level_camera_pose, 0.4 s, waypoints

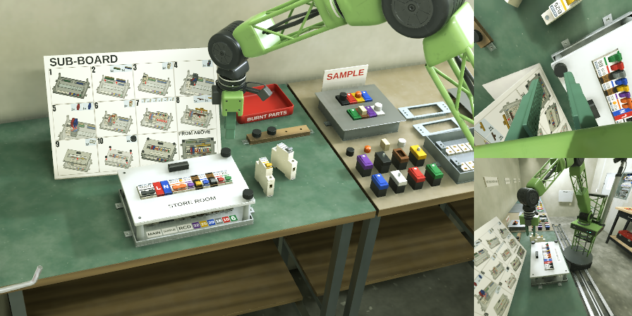R 35 1030 1427, 0 100 1, 8 0 -100, 32. Base. Camera 1165, 3 61 79, 100 -5 0
R509758607500600501508500400032 B500500500

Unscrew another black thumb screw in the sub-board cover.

R507767604500600500462501407032
